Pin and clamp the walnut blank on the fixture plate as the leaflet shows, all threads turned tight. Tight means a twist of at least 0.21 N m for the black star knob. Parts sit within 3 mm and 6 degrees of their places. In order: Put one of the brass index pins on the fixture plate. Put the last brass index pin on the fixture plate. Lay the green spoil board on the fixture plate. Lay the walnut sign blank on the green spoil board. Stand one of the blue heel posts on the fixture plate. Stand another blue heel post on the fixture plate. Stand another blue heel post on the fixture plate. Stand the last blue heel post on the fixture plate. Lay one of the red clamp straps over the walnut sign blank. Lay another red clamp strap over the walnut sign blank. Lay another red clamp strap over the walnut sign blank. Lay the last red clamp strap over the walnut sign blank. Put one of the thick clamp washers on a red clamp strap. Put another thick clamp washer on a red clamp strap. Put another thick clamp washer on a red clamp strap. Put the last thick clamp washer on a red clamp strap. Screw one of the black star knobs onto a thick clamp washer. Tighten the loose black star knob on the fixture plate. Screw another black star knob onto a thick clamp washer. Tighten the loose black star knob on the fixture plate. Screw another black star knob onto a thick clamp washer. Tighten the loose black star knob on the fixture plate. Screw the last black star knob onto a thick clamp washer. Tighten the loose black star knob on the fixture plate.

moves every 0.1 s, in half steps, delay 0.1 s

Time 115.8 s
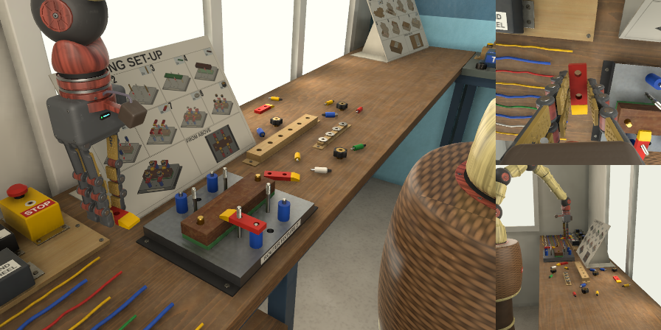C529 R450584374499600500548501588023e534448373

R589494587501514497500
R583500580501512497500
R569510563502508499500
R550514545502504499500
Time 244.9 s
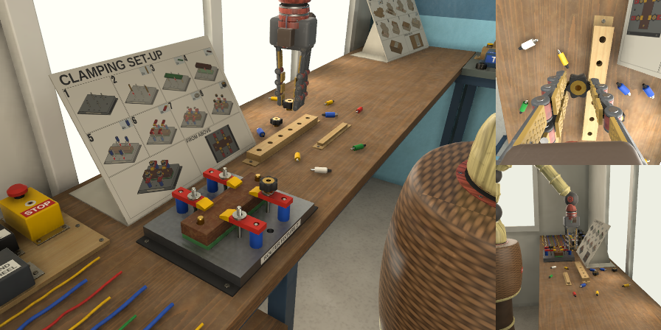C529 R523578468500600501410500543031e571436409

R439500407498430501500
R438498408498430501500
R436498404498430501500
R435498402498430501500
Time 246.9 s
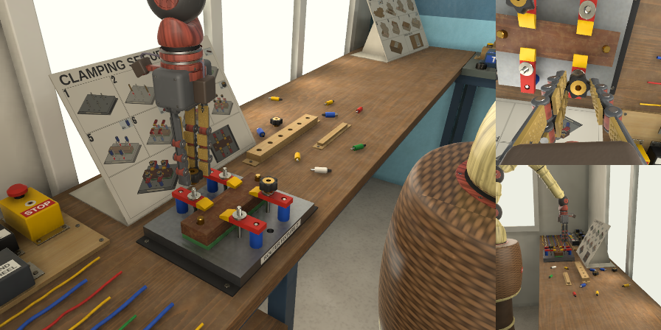C529 R476584397500600500457500410031e549439382

hold
hold
R503496501
hold
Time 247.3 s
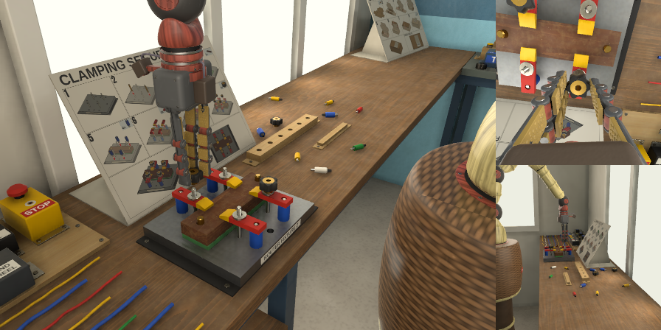C529 R476584397500600500457500410031e549439382

hold
R503502501
R502506499
R502508499
R502508499
R504508500
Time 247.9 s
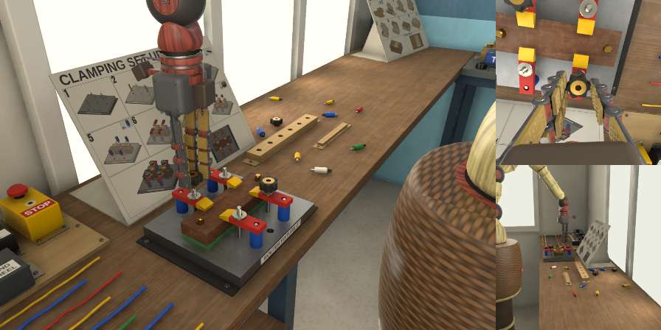C529 R476586397500600500457500410031e547440383

R504508500
R504508500
R502508499
R502508499
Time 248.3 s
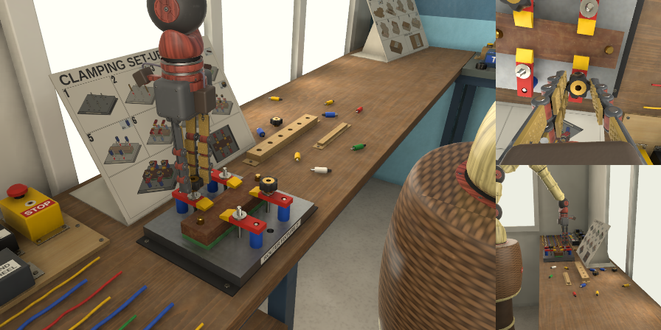C529 R476588397500600500457500410031e546441383

R503508501
hold
R503496501
hold
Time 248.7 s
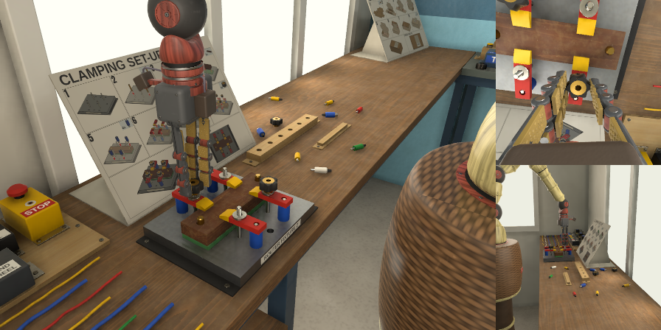C529 R476589397500600500457500410031e546442383

hold
hold
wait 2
R503496501500534500500
R504496500500570500500
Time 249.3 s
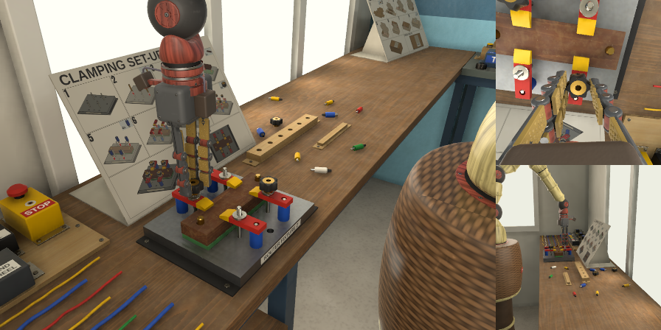C529 R476589397500600500457500410031e546442383

R504496498500596500500
R504496498500610500500
R504496498500616500500
R504496498500618500500
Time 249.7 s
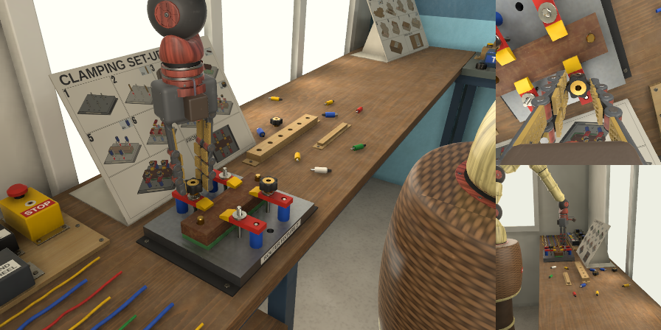C529 R476589397501600500411501453031e546442383

R502496499500618500500
R502496499500618500500
R502496499500618500500
R502496499500618500500
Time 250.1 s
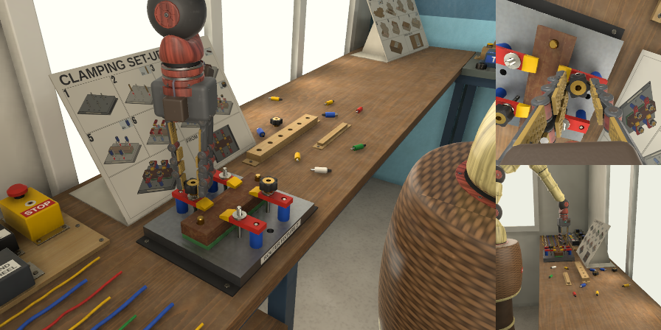C529 R476589397501600500412501547031e546442383

R502496499501618502500
R502496499501618502500
R500496500500618500500
R500496500501618502500
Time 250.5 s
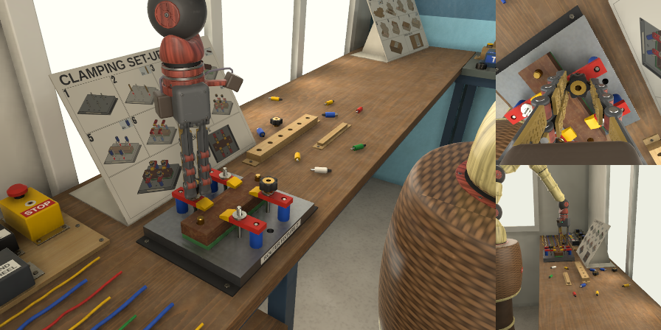C529 R477590397501600500478501598031e545442383

R500496500501618502500
R500496500501618502500
R500496500501618502500
R500496500501618502500
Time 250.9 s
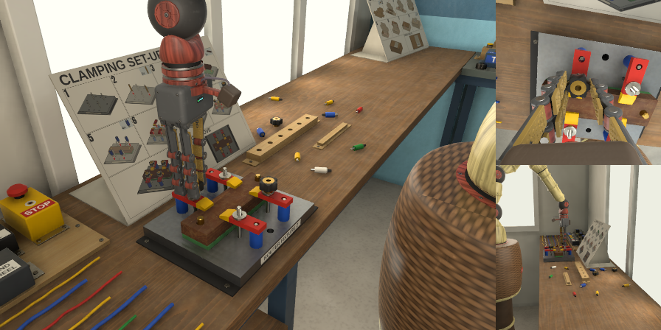C529 R477590397501600499551500586031e546442383

R500496500501618502500
R501496502500618500500
R501496502500618500500
R501496502502618499500
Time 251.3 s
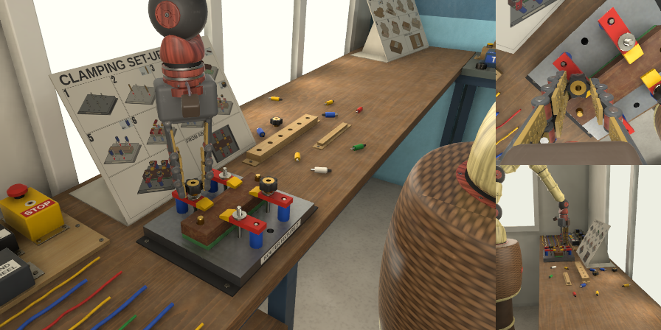C529 R476590397501600499599499517031e546442383

R501496502502618499500
R503496501500618500500
R503496501500618500500
R503496501500616500510
